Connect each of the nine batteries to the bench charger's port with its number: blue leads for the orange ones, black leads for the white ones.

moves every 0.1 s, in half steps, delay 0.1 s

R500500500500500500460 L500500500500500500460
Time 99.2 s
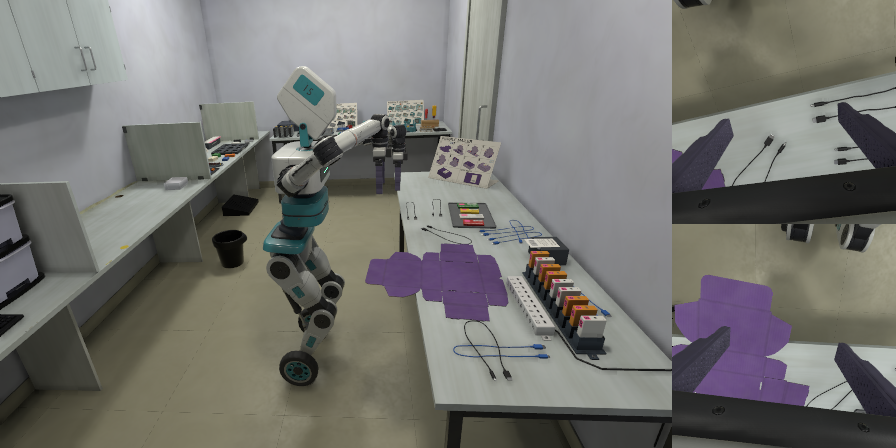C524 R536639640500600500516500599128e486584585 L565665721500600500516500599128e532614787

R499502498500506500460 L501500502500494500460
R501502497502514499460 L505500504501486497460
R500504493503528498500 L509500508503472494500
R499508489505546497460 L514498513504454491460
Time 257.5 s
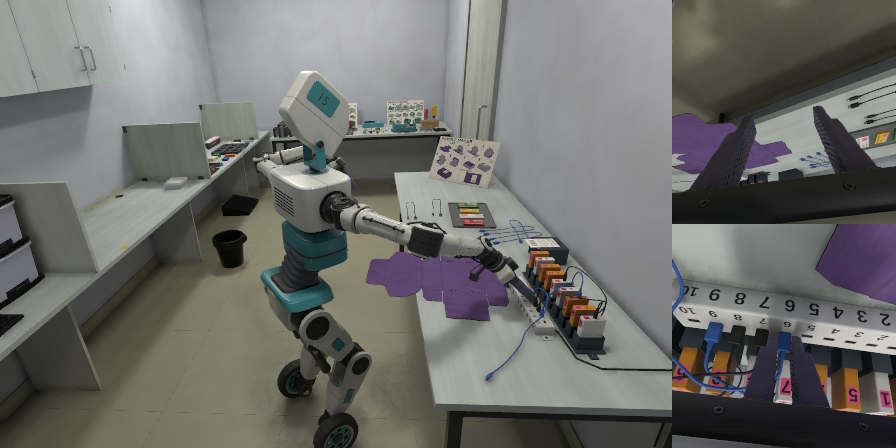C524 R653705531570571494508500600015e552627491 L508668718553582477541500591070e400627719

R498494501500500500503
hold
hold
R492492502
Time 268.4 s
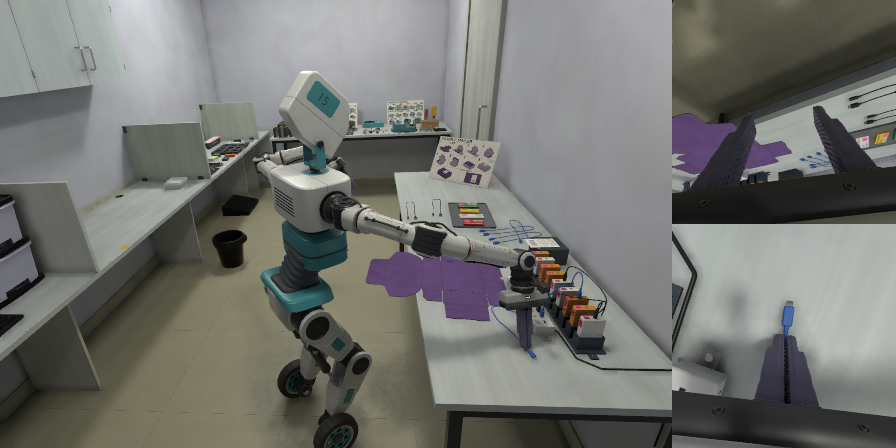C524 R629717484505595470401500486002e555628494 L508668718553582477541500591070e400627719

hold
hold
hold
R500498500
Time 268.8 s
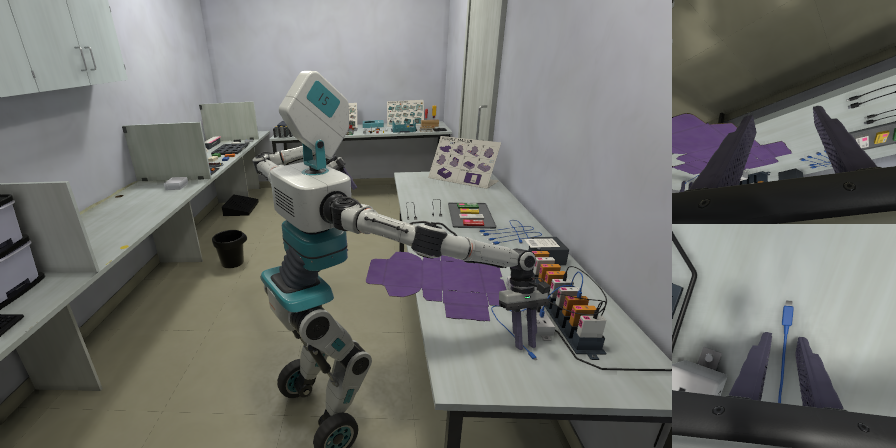C524 R629717484505595470401500486030e555628494 L508668718553582477541500591070e400627719

R500494500
R500484500
R501472497497500499500
R500462493486500499532
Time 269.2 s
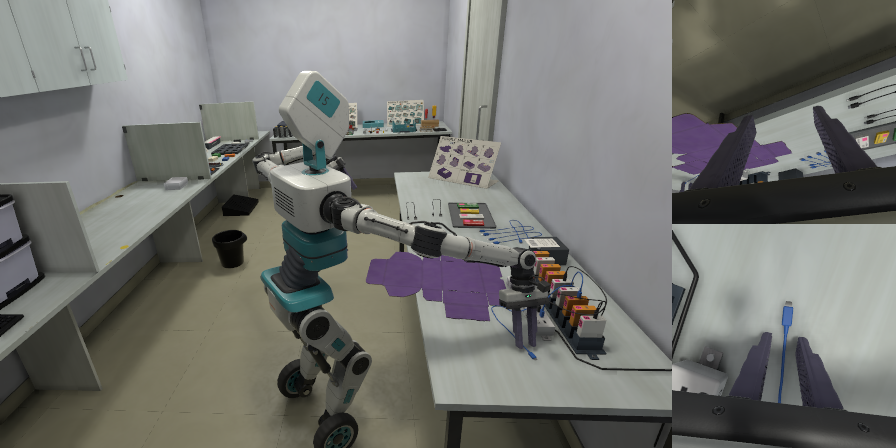C524 R629715484505595469401500486030e555628494 L508668718553582477541500591070e400627719

R501458486471500498500
R503462482460500495500
R503472477449502492500
R502482480452502493500
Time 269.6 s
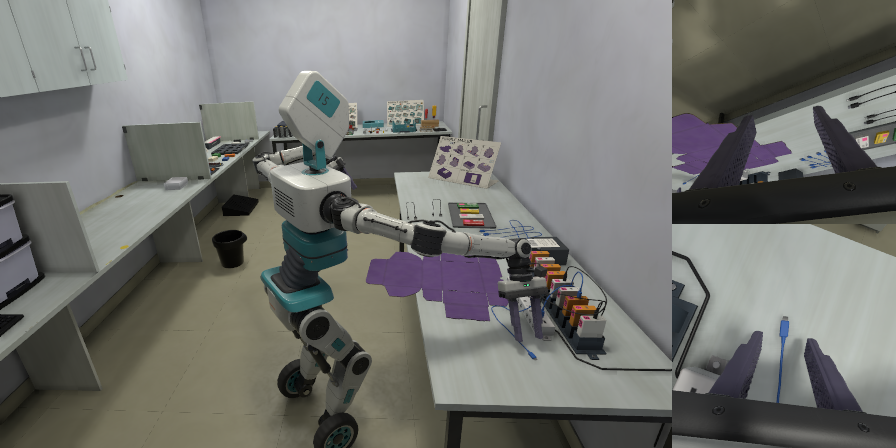C524 R630707481507587452401500486062e555627494 L508668718553582477541500591070e400627719

R502490487466500497500
R500494493481500499500
R500498496493500500500
hold
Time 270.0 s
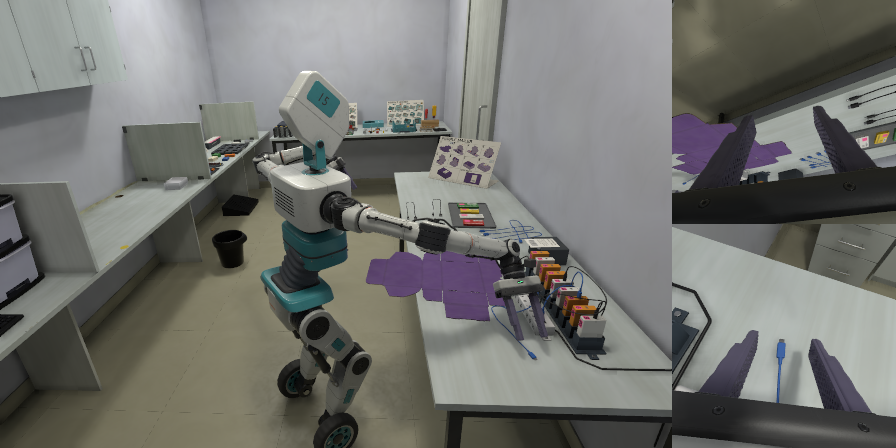C524 R630704478510571431401500486062e559628498 L508668718553582477541500591070e400627719

hold
hold
R501508497500498500463
R501520495
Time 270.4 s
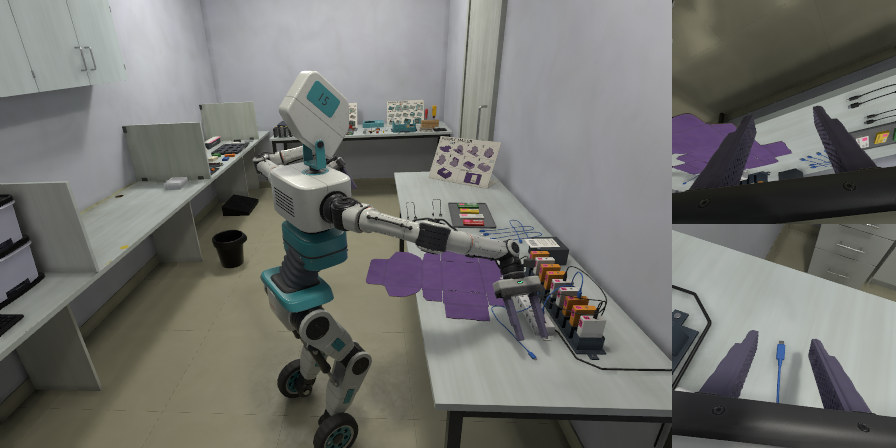C524 R630704478510571430401500486062e559628498 L508668718553582477541500591070e400627719

R502530492498496501500e508502507
R502538492498494501500
R503538494499494498500
R501536495
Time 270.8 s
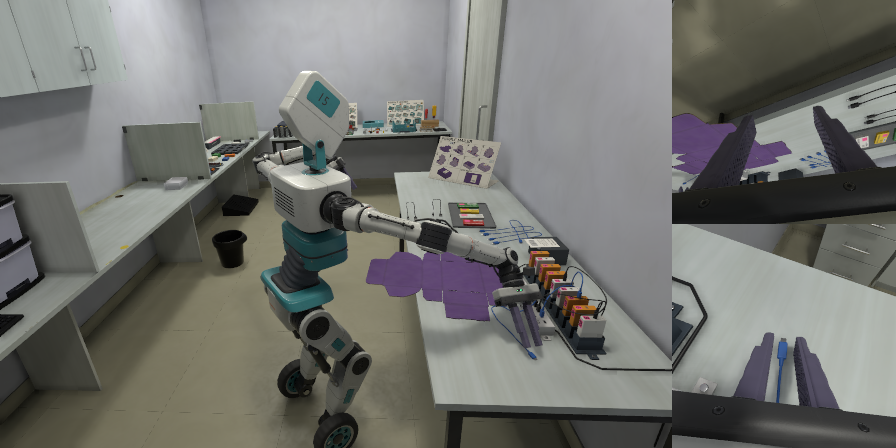C524 R630711476512570430402500483025e560628499 L508668718553582477541500591070e400627719

R501528497500498500500
R500520500
hold
hold
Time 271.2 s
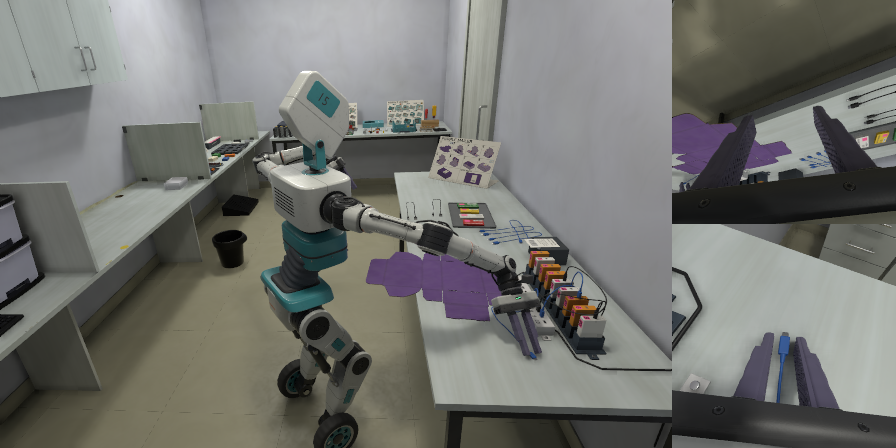C524 R631716475513570429402500481025e561631501 L508668718553582477541500591070e400627719

hold
R500504500500500500475
hold
hold
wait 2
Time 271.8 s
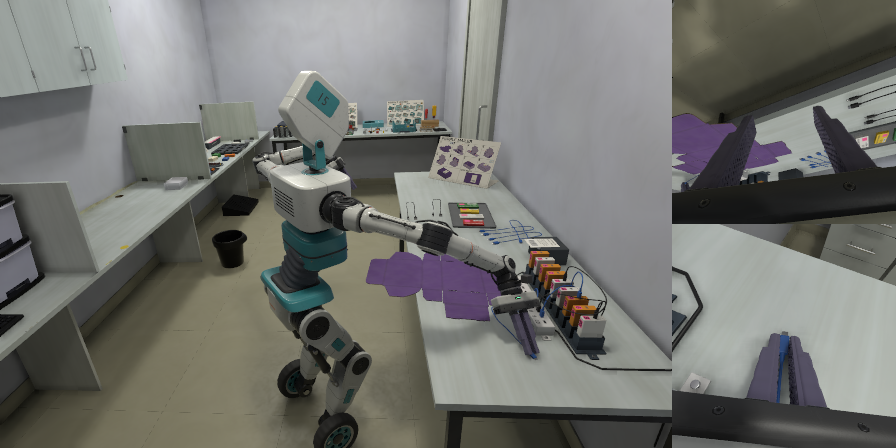C524 R631716475514569429402500481011e561631501 L508668718553582477541500591070e400627719

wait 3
R499494498
R499480498
R502454499
R504432502
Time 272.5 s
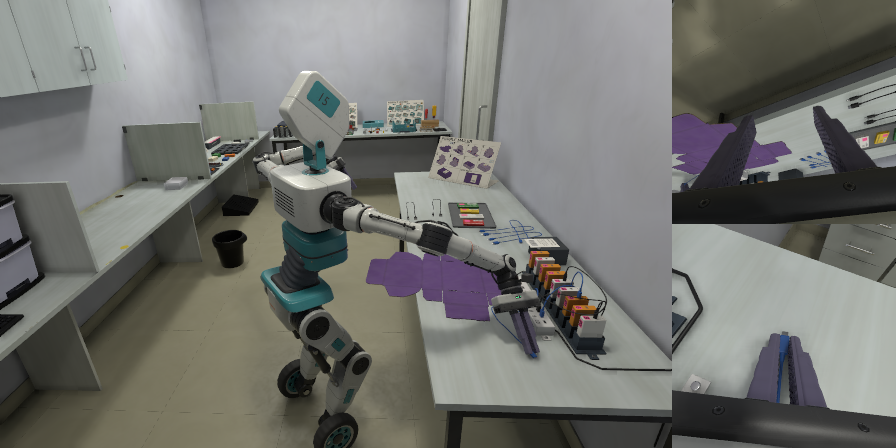C524 R630714475513570429402500481011e560630500 L508668718553582477541500591070e400627719

R504416502500494504500
R505410504499486510500
R507418505498474520500
R508430507496458530500
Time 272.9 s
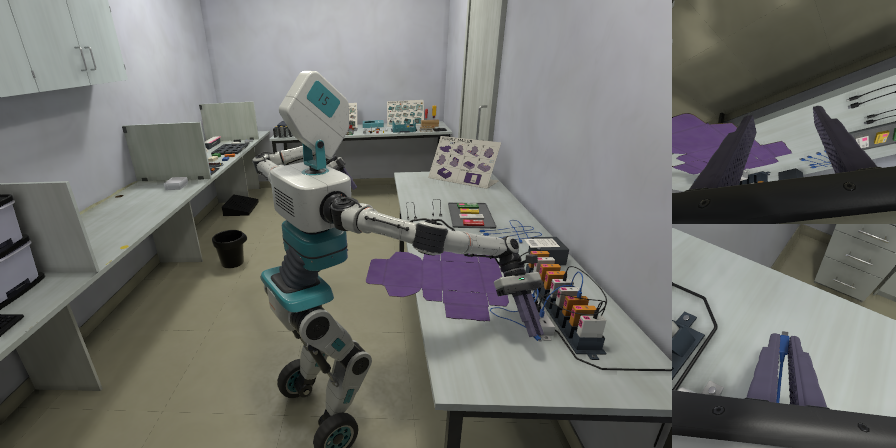C524 R631697476515570431403497476011e556626495 L508668718553582477541500591070e400627719

R508446507494444538500
R507456505493436541500
R509460504492432542500
R509460504490430543500
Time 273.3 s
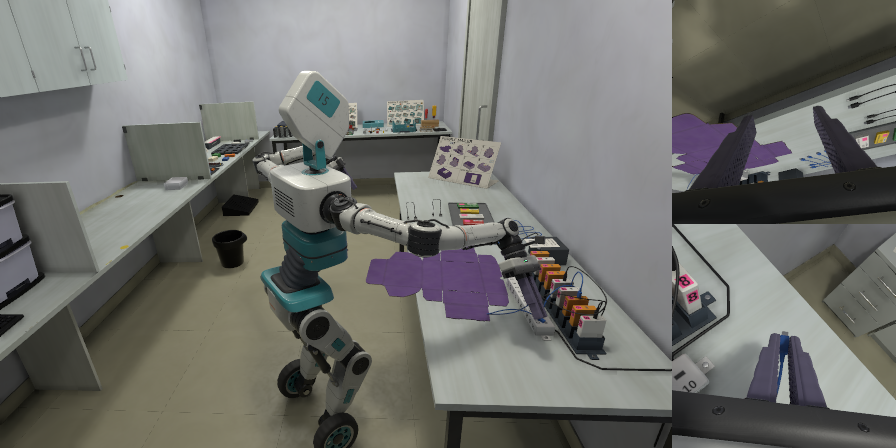C524 R633684477522573436424472441011e550625490 L508668718553582477541500591070e400627719

R509462508487428542500
R510464510485426538500
R517468513484426537500
R522472518481428536500
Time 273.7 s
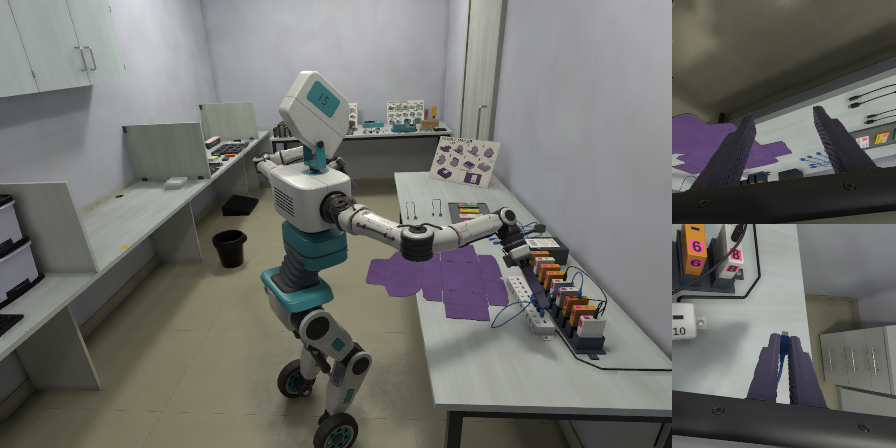C524 R635676479533576444477449417011e545626485 L508668718553582477541500591070e400627719

R526476522479428533500
R530480524478426531500
R531480526476426530500
R530482529474426527500
